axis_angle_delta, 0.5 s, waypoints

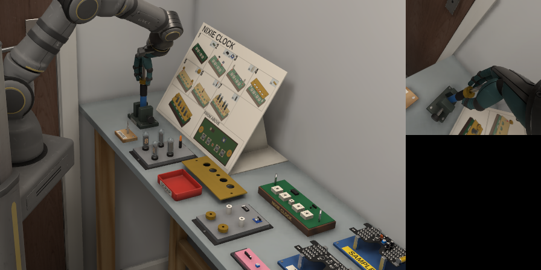R 464 -184 935, -1 0 -100, 67 74 -1, 29, tips 12 19 104, 20 60 105, 5 60 105. Camera -1170 -741 1659, 87 20 -46, 25 -97 6

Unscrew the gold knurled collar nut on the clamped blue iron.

position: -0.1 0.0 -0.1; rotation: 0.00 0.00 -1.00 61.8; gripper: 3.0; thumb: 0.0 -0.1 0.0; index: 0.0 0.0 0.0; middle: 0.0 0.0 0.0
